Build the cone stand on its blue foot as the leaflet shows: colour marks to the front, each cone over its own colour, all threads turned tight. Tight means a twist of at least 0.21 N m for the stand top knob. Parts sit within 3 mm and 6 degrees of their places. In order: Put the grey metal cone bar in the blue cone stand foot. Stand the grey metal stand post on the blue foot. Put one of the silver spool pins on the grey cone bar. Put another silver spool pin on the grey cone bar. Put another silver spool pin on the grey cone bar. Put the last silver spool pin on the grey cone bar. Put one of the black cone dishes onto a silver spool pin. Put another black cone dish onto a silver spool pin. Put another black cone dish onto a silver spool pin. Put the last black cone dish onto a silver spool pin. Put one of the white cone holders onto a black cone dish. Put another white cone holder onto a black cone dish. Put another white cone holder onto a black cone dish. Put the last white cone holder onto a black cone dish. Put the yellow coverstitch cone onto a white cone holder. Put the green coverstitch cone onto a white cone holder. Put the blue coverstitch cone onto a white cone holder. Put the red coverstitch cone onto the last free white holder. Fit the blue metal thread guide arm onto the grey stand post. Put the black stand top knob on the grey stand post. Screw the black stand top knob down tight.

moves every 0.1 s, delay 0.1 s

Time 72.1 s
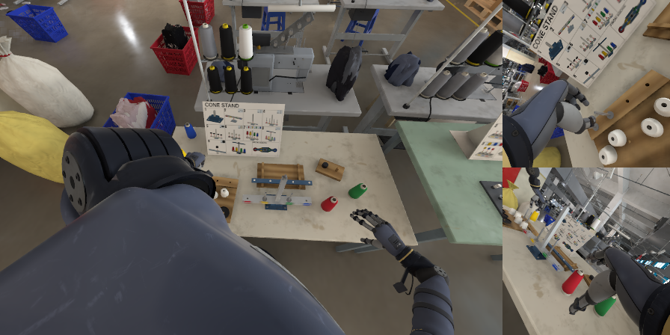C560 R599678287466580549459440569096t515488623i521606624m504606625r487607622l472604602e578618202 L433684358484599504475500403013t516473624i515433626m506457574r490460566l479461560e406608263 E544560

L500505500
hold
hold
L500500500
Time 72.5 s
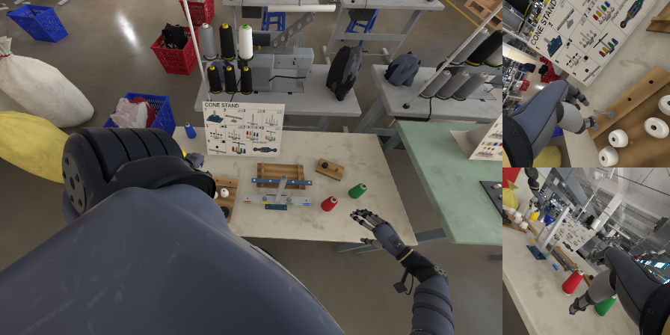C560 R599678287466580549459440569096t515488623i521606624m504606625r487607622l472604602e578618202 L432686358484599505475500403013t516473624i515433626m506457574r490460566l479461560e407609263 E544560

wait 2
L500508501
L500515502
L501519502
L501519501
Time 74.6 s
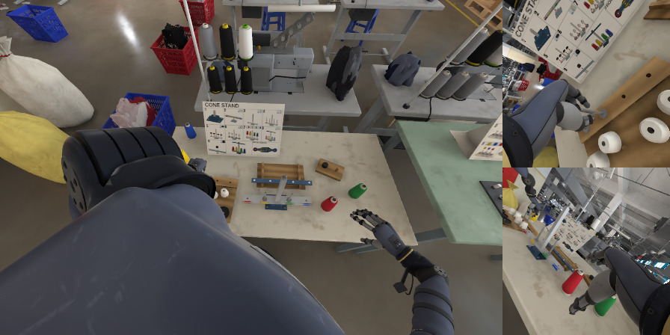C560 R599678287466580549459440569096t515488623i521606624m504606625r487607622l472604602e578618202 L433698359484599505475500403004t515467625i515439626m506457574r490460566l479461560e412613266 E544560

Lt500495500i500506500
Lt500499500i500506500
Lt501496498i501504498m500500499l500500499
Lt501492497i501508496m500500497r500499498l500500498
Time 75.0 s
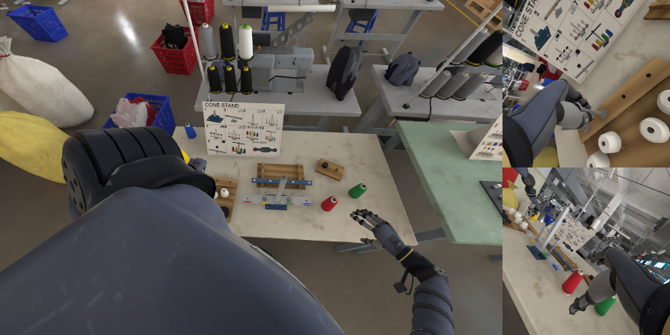C560 R599678287466580550459440569096t515488623i521606624m504606625r487607622l472604602e578618202 L433698359484599505475501403000t515464625i516444627m506457574r490460566l479461560e412613266 E544560

L500498500t501489496r500500497l501500497
L500493500i502508497m500500497
L500491500m500500497r500500497l501499497
L500493500t501491498m500500497r500500497
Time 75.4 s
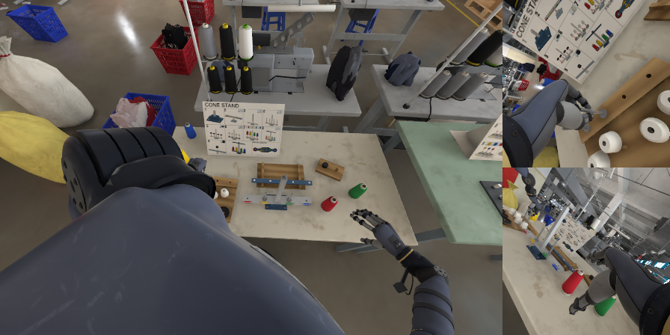C560 R599678287466580549459440569096t515488623i521606624m504606625r487607622l472604602e578618202 L433697359484599505475500403000t515463624i516445625m506457572r491460563l479461557e411613266 E544560

L500496500t501492498i501510497m500500497l500500498
Lm500500497r500500497l500500498
hold
Lm500500497r500500497l500499498
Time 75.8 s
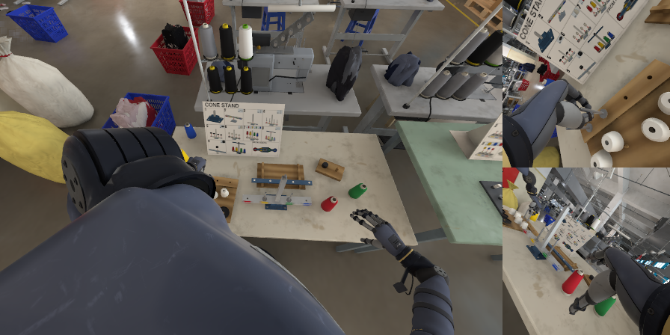C560 R599678287466580549459440569096t515488623i521606624m504606625r487607622l472604602e578618202 L433695359484599505475501403000t515463624i517445626m506457568r491460560l479460555e410612266 E544560

hold
L502494500
L504485500500501500500m500499498r499499499l500499498
L512477502500503500500
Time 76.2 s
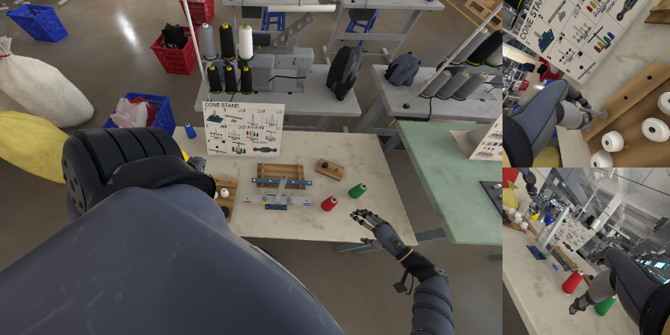C560 R599678287466580549459440569096t515488623i521606624m504606625r487607622l472604602e578618202 L433694359484599505475500403000t515463624i516445626m507457565r491460558l479460553e410612265 E544560

L524472505500506500500
L535470506500508500500m500499499r500498499
L542472505499508500500
L546475504500509500500
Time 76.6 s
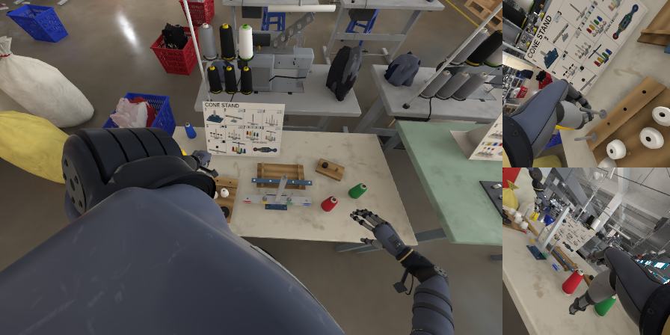C560 R600678287466580550459440569096t515488623i521606624m504606625r487607622l472604602e578618202 L443683361484599506467501405000t515463624i516445626m507455563r490459557l478459551e408610267 E544560

L548478503500510500500
L549480501500511500500
L550483500500511500500
L551485498500511500500
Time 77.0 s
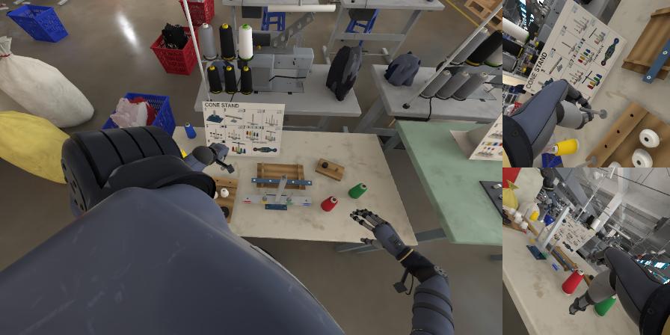C560 R599678287466580549459440569096t515488623i521606624m504606625r487607622l472604602e578618202 L464673362485598508454500411000t515463624i516445626m507455563r490458556l478459551e411614273 E544560

L552487497500511500500
L552489495499511500500
L551491493499511499500
L551493491500510499500
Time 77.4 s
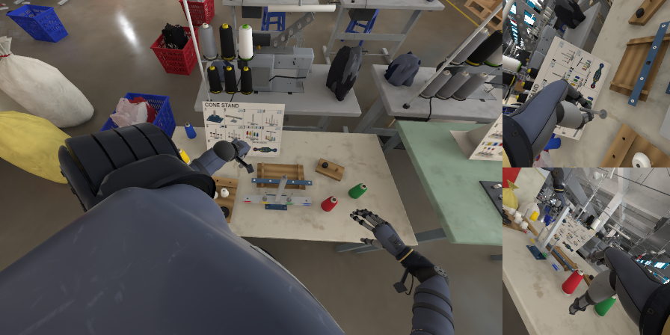C560 R599678287466580549459440569096t515488623i521606624m504606625r487607622l472604602e578618202 L486667360486598511440500420000t515463624i516445626m507455563r490458556l478459551e420619282 E544560

L551494489500510500500
L552496488500510500500
L551498486500510499500
L550500484500509499500
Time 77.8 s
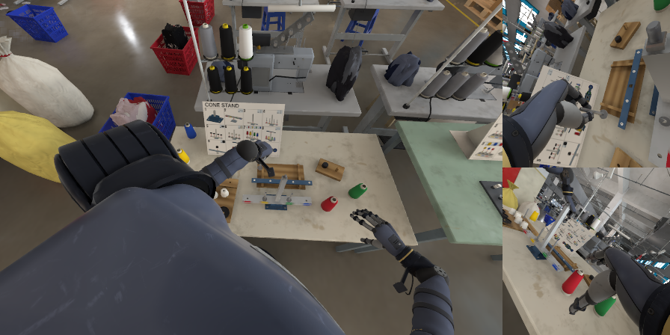C560 R599678287466580549459440569096t515488623i521606624m504606625r487607622l472604602e578618202 L509665356487598513428500431000t515463624i516445626m507455563r490458556l478459551e432623288 E544560

L550502482500509500500
L549504480500509500500
L547506478500508499500e525502511
L546509475500507499500e522500513
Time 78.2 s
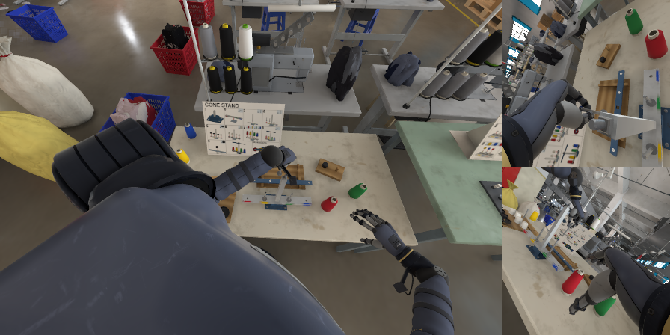C560 R599678287466580549459440569096t515488623i521606624m504606625r487607622l472604602e578618202 L534666347490598514418500443000t515463624i516445626m507455563r490458556l478459551e449626292 E544560

L544512474500507499500e522499515
L542515472500506499500e521497519
L538519471500506500500e520495521
L532523472499505500500e519495518
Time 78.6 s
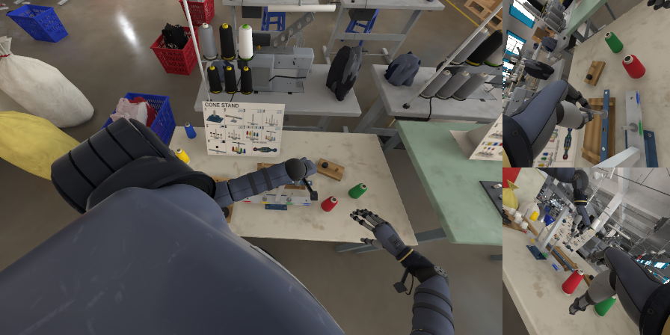C560 R599678287466580549459440569096t515488623i521606624m504606625r487607622l472604602e578618202 L551671337491598516413500450000t515463624i516445626m507455563r490458556l478459551e456626297 E544560

L524526476499504499500e517498506
L515525482500503499500e513500496
L507520489
L502514496
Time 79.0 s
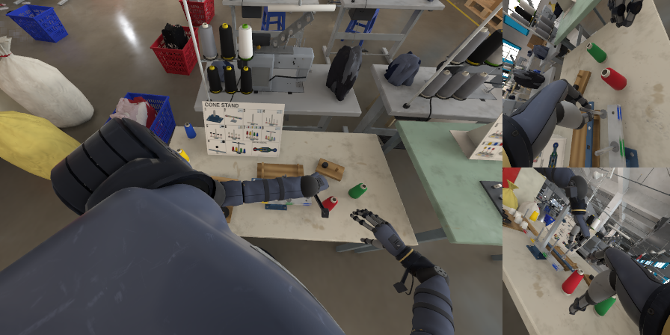C560 R599678287466580549459440569096t515488623i521606624m504606625r487607622l472604602e578618202 L562682326492598516410500456000t515463624i516445626m507455563r490458556l478459551e464625301 E544560

L500510499
L500506500
hold
hold
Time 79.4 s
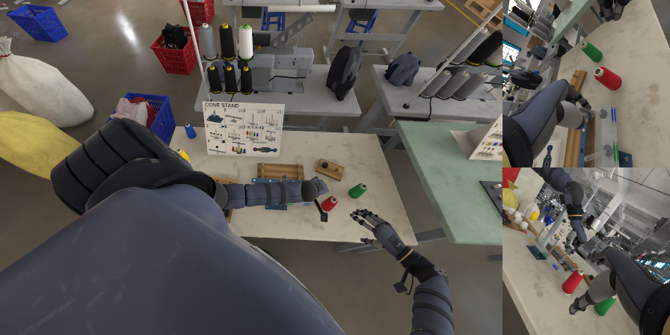C560 R599678287466580549459440569096t515488623i521606624m504606625r487607622l472604602e578618202 L563687325493598516410500456000t515463624i516445626m507455563r490458556l478459551e466625299 E544560

L500499500500501500500
hold
L500499500500500500500
hold
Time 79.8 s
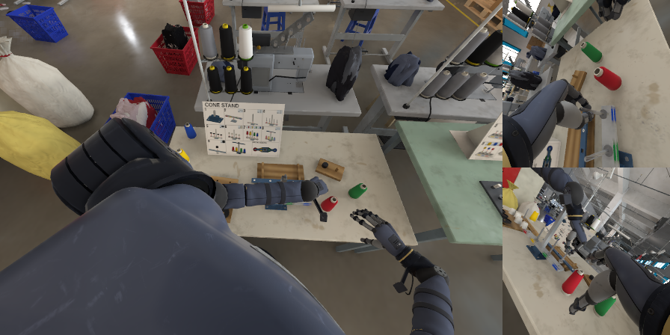C560 R599678287466580550459440569096t515488623i521606624m504606625r487607622l472604602e578618202 L563687325493598516410500457000t515463624i516445626m507455563r490458556l478459551e466625300 E544560

hold
L501501502
L502502504
L502505504
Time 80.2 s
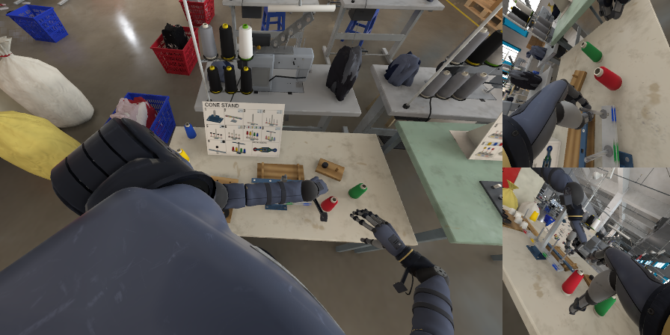C560 R599678287466580550459440568096t515488623i521606624m504606625r487607622l472604602e578618202 L563687326493598516410500456000t515463624i516445626m507455563r490458556l478459551e466625300 E544560

L501507501
L499508500
L499507500
L499507499
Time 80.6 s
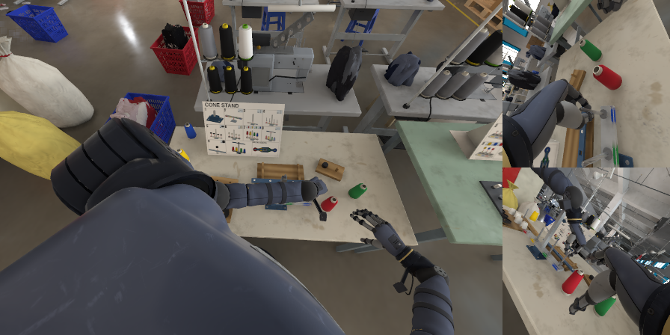C560 R599678287466580549459440569096t515488623i521606624m504606625r487607622l472604602e578618202 L563690327493598516410500456000t515463624i516445626m507455563r490458556l478459551e467625300 E544560

L499506499
L498506499
L498505499
hold
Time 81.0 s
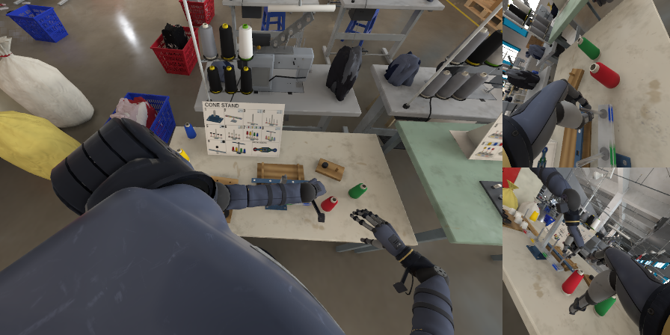C560 R599678287466580549459440569096t515488623i521606624m504606625r487607622l472604602e578618202 L563693326493598516410500457000t515463624i516445626m507455563r490458556l478459551e467625299 E544560

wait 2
Lt501496499i501505498
Lt500499500i500501500
Lt500501500i500498500
Lt500503500i500497500
Lt500504500i500496500
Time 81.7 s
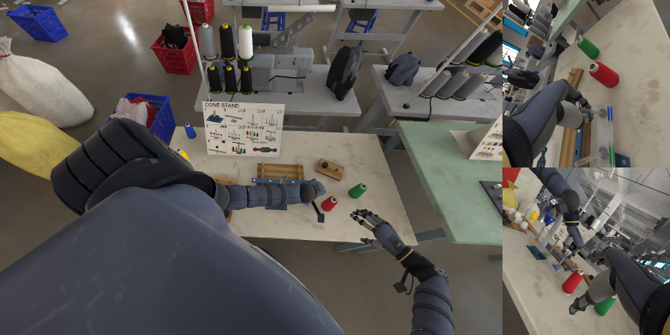C560 R599678287466580549459440569096t515488623i521606624m504606625r487607622l472604602e578618202 L563693326493598516410500456000t515464625i516444626m507455563r490458556l478459551e467625299 E544560

Lt500508500i499491500m500500502r500501502l500501501
Lt500507500i499491500m500502506r500503503l501503503
Lm500501504r500501506l500502505
Lm500501507r500501504
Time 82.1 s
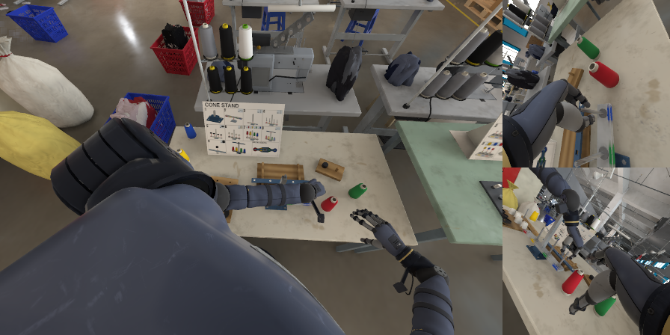C560 R599678287466580549459440569096t515488623i521606624m504606625r487607622l472604602e578618202 L563693326493598516410500456010t515471625i516436626m507455565r490459558l478460552e467625299 E544560

Lm500500505r500500503l500500503
Lm500500505r500500502
Lr500500502l501500502
L500499500m500500502r500500502
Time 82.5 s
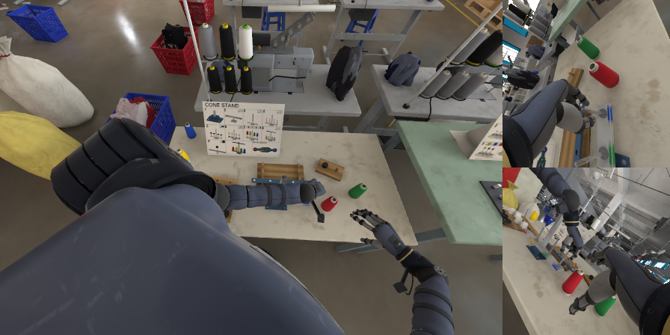C560 R599678287466580549459440569096t515488623i521606624m504606625r487607622l472604602e578618202 L563693326493598516410500456014t515473625i516433626m507456573r490460563l478461557e467625299 E544560

Lr500500502l501500502
L499494500r500500502l500500502
L499485500
L498475502500499500500
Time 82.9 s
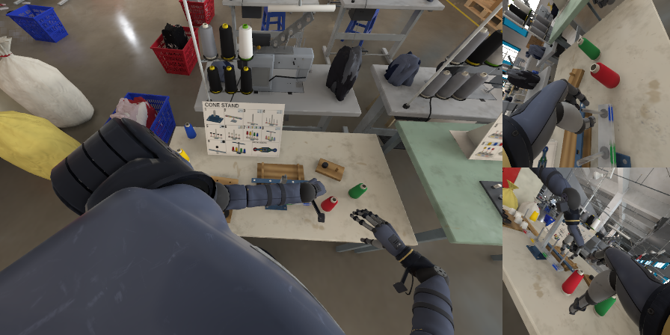C560 R599678287466580549459440569096t515488623i521606624m504606625r487607622l472604602e578618202 L563691326493598516410500456014t515473625i516433626m507457574r490460565l479461559e467625299 E544560

L496467506500497500500
L490464513499494500500
L481465522499491500500
L472470528499489500500
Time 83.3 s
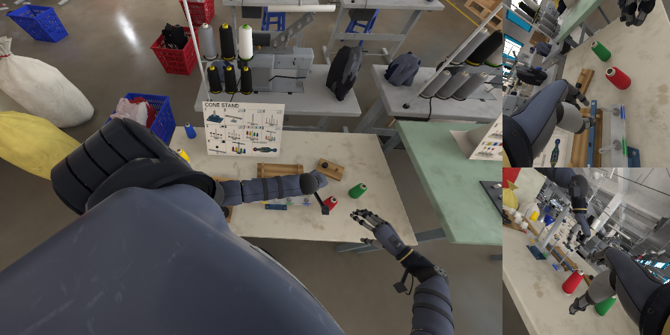C560 R599678287466580550459440568096t515488623i521606624m504606625r487607622l472604602e578618202 L559677331492599515413500450014t515473625i516433626m507457574r490460566l479461559e463625301 E544560

L465475529498488499500e475497511
L460479528499487499500e471496509
L457483526499486500500
L455487523499485500500
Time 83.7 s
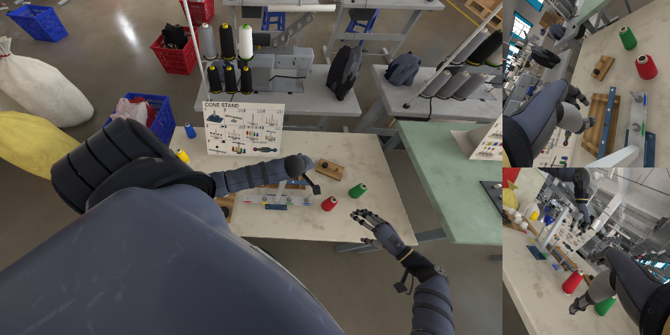C560 R599678287466580549459440569096t515488623i521606624m504606625r487607622l472604602e578618202 L544666343491599511424501435014t515473625i516433626m507457574r490460566l479461559e452623305 E544560

L454489521499485499500
L452491519499484499500
L450494517499484499500
L449496514499484499500
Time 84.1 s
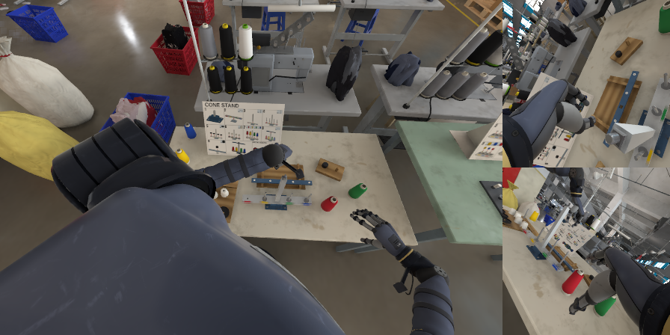C560 R599678287466580550459440568096t515488623i521606624m504606625r487607622l472604602e578618202 L523661351491599507442500419014t515473625i516433626m507457574r490460566l479461559e438621303 E544560

L449497512499483499500
L448499511499483499500e468490488
L448500509499483499500
L448502508500483499500
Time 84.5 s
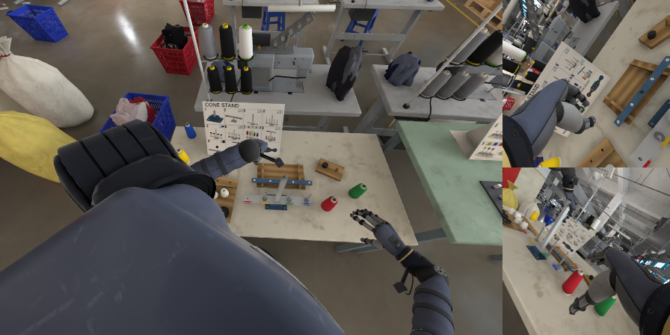C560 R599678287466580550459440568096t515488623i521606624m504606625r487607622l472604602e578618202 L500660357492600503464500407014t515473625i516433626m507457574r490460566l479461559e423618298 E544560

L448503507500484499500
L447505505500484499500
L447506504500484499500
L448508503500484499500
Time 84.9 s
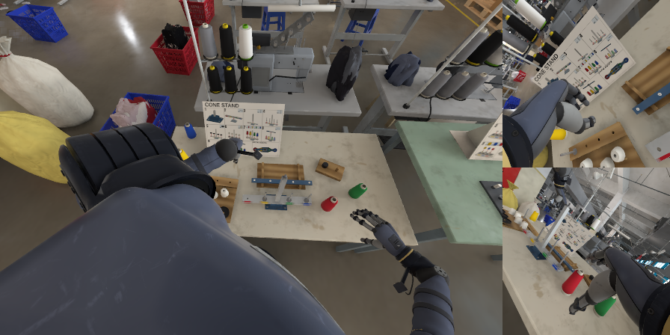C560 R599678287466580550459440568096t515488623i521606624m504606625r487607622l472604602e578618202 L474662360495600501491500400014t515473625i516433626m507457574r490460566l479461559e409611286 E544560

L448509502500484499500e482488478
L448511501500485499500
L449512501500486499500
L449514500500486499500
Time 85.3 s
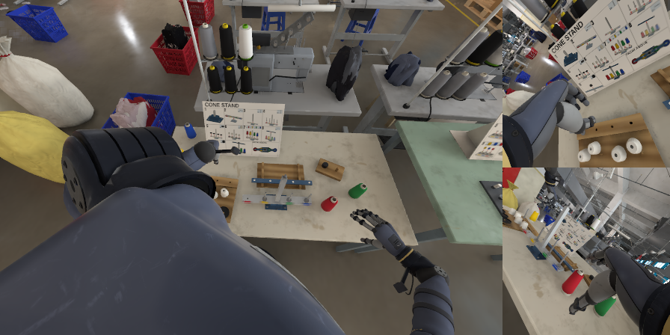C560 R599677287466580549459440569096t515488623i521606624m504606625r487607622l472604602e578618202 L454666360497600500512500401014t515473625i516433626m507457574r490460566l479461559e403607279 E544560

L450515500501487499500
L450517499501488499500
L451520499500488499500e495493488
L455522500500489499500
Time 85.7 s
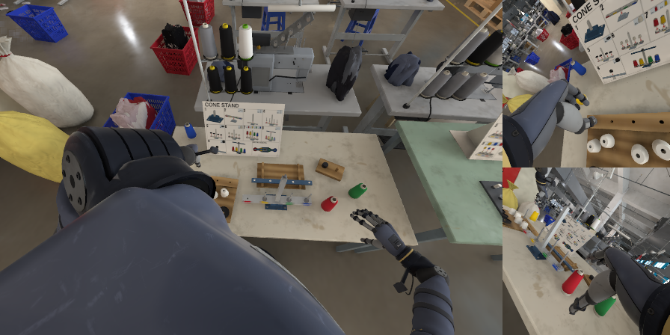C560 R599677287466580550459440569096t515488623i521606624m504606625r487607622l472604602e578618202 L432673360499600499531500405014t515473625i516433626m507457574r490460566l479461559e400604270 E544560

L462523501501492500500
L471521501501494500500
L482518500500495500500
L491514500500497500500
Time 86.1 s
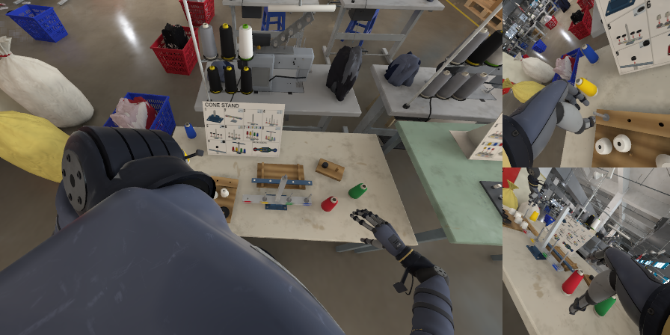C560 R599678287466580549459440569096t515488623i521606624m504606625r487607622l472604602e578618202 L416683361500600500542500409014t515473625i516433626m507457574r490460566l479461559e400604268 E544560

L497509500
L500504500
hold
hold
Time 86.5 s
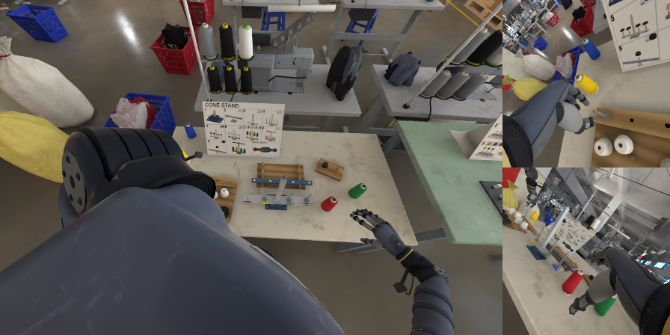C560 R599678287466580549459440569096t515488623i521606624m504606625r487607622l472604602e578618202 L415686361500600500543500410014t515473625i516433626m507457574r490460566l479461559e402605268 E544560

L500500500
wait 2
L500507502
L500515503
L500520502
L500520501
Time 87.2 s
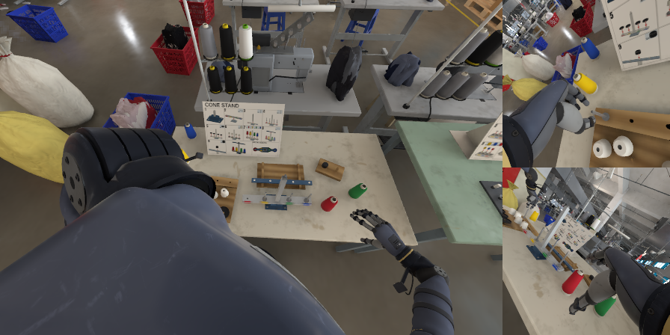C560 R599678287466580550459440568096t515488623i521606624m504606625r487607622l472604602e578618202 L415690361500600500543500410014t515473625i516433626m507457574r490460566l479461559e403607269 E544560

L500516500
L500512499
L501508499
L500504500e500501502
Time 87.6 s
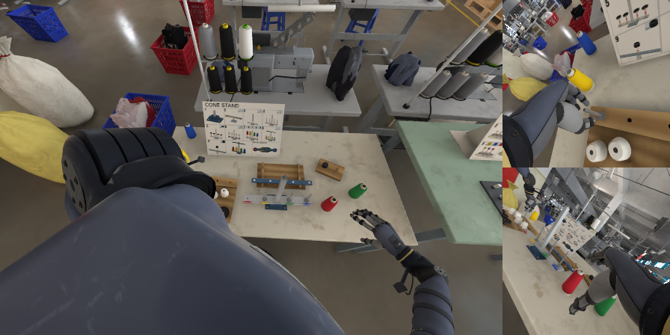C560 R599678287466580549459440569096t515488623i521606624m504606625r487607622l472604602e578618202 L415697362500600500543500410014t515473625i516433626m507457574r490460566l479461559e407610271 E544560

L500502500e498499502
hold
hold
hold
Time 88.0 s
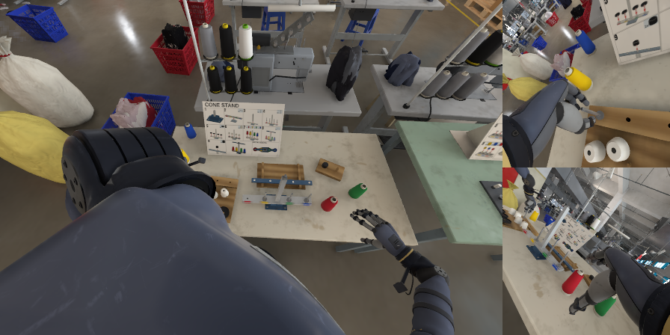C560 R599678287466580549459440569096t515488623i521606624m504606625r487607622l472604602e578618202 L415698362500600500543500410014t515473625i516433626m507457574r490460566l479461559e407610271 E544560

hold
Lt500494500i500506500
hold
Li500507500
Lt500495500i500507500
Lt500495500i501507500
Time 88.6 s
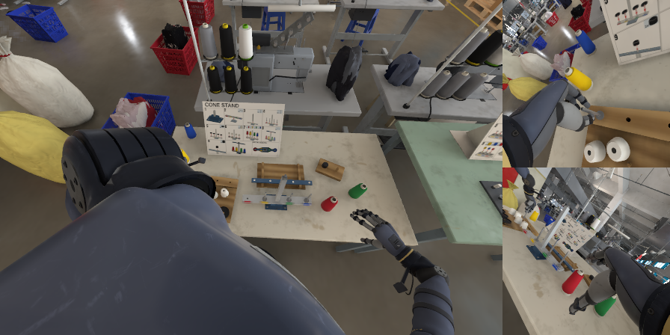C560 R599678287466580549459440569096t515488623i521606624m504606625r487607622l472604602e578618202 L415698362500600500543500410005t515467625i516439626m507456574r490460566l479461559e407610271 E544560

Lt500495500i501507500
Lt500495500i501507499
Lt500497499i501505498
Lt501492497i502509496m500500498r500500498l500500498
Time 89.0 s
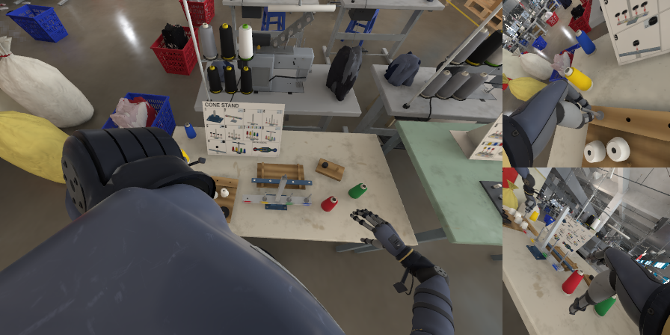C560 R599678287466580550459440569096t515488623i521606624m504606625r487607622l472604602e578618202 L415698362500600500543500410000t515464625i516445627m507456574r490460566l479461559e407610271 E544560

Lt501490496i501510496m500500497r500500497l501500497
L500498500t501489497i501510497m500500497
L500493500m500500497r500500497l501499497
L499491500m500500497r500500497
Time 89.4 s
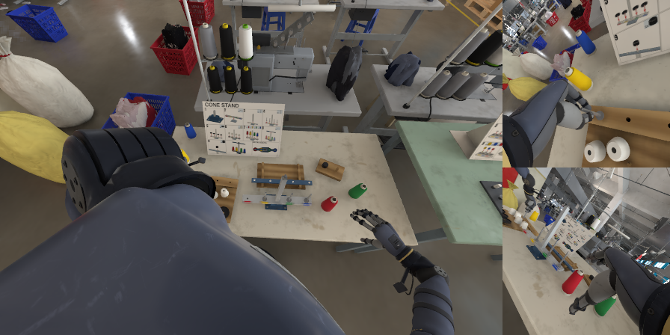C560 R599677287466580549459440569096t515488623i521606624m504606625r487607622l472604602e578618202 L415697361500600500543500410000t515463624i516445626m507456571r490460563l479461557e407610271 E544560

L500493500m500500497l500500498
L500496500t502491497m500500497r500500497l500500498
L500498500
Lm500500497r500499497l500499498
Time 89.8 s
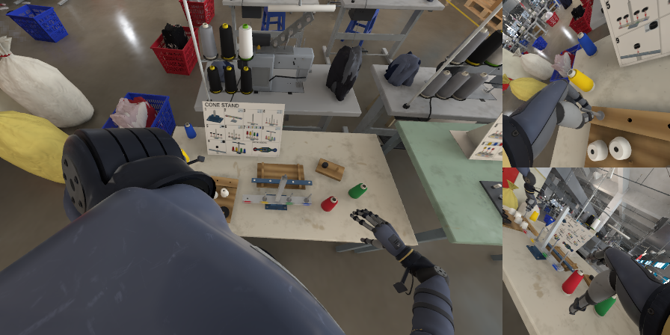C560 R599677287466580549459440569096t515488623i521606624m504606625r487607622l472604602e578618202 L415695361500600500543500410000t515463625i516446626m507456567r490460560l479460554e405609271 E544560

hold
Lm500500497l500499498
L502495499m500499498r499499499
L506488498500501500500
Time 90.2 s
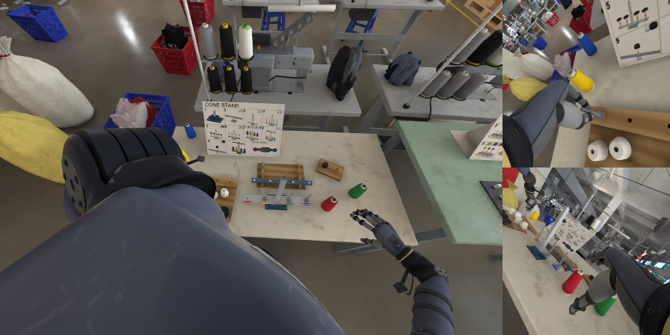C560 R599678287466580549459440569096t515488623i521606624m504606625r487607622l472604602e578618202 L415694361500600500543500410000t515463625i516446626m507456564r490459557l478459552e405609270 E544560

L515482495500504500500
L527479490500507500500m500499499r500499499l500499499
L537479485500510500500
L544481481500513500500e495494489
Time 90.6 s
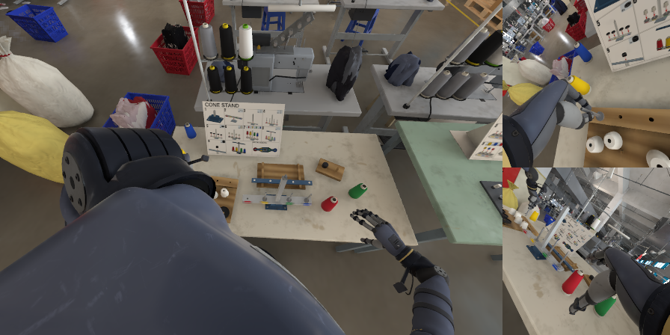C560 R600677287466580549459440569096t515488623i521606624m504606625r487607622l472604602e578618202 L424687358500600500536500407000t515463625i516446626m507455563r490458556l478459551e404607267 E544560

L547484479500515500500e496494492
L548488478500517499500e498496494
L548491478500518499500e499498496
L548493477500518500500e500500499
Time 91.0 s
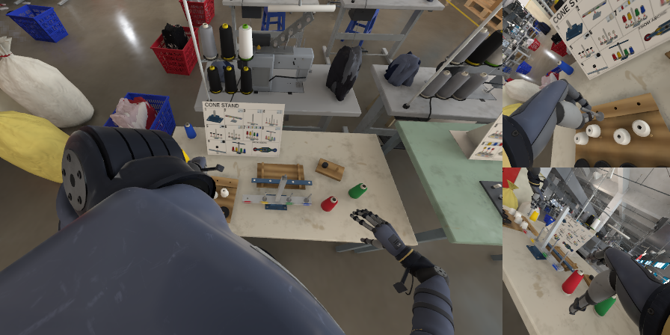C560 R599678287466580550459440568096t515488623i521606624m504606625r487607622l472604602e578618202 L445680349500600500513500401000t515463625i516446626m507454563r490458556l478458551e402605263 E544560

L549496477499518500500
L550498478499519499500
L550501478500519499500
L549504479500518500500
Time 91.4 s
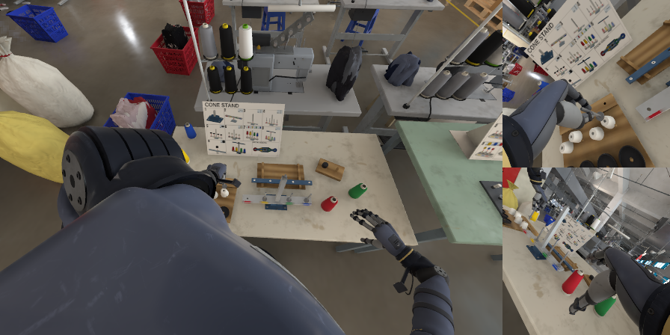C560 R599678287466580549459440569096t515488623i521606624m504606625r487607622l472604602e578618202 L466679339500600500485500401000t515463625i516446626m507454563r490458556l478458551e403606264 E544560

L547506481500516500500e513512510
L543509484500513499500e514513510
L534511488500510499500
L522512493500506499500
